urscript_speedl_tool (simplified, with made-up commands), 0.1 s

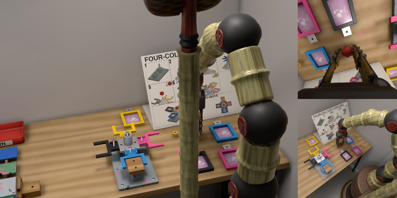R 113 1010 1322, 0 100 2, -100 -1 3, 39. Camera 1059, -3 54 84, 100 5 0

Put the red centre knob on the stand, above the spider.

speedl(in_tool([0.012, 0.104, -0.085, -0.10, -0.45, -1.14]), a=5)
rq_move(196)
